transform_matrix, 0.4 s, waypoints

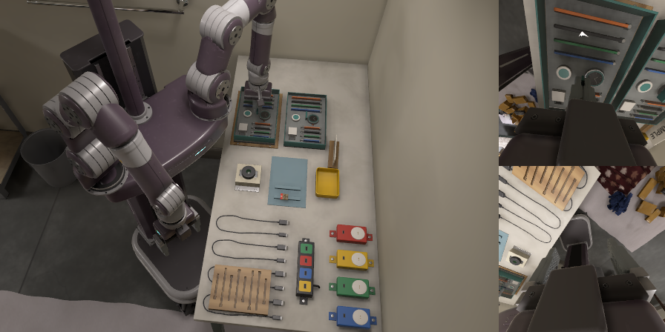R 321 -135 1052, 0 0 -100, 0 -100 0, 94. L 19 424 880, 0 -1 -100, 74 67 0, 5. Base. Camera 802 -311 2146, -41 36 -84, 67 75 0
right matrix: 1.000 0.000 -0.001 0.321 0.000 -1.000 -0.001 -0.135 -0.001 0.001 -1.000 1.052; gripper: 0.094
left matrix: -0.673 0.740 0.000 0.019 0.740 0.673 -0.005 0.424 -0.004 -0.003 -1.000 0.880; gripper: 0.005
base: 0.000 0.000 0.000

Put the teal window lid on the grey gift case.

right matrix: 1.000 0.000 -0.002 0.322 0.000 -1.000 0.000 -0.135 -0.002 0.000 -1.000 1.052
left matrix: -0.673 0.740 0.000 0.019 0.740 0.673 -0.005 0.423 -0.004 -0.003 -1.000 0.871; gripper: 0.000
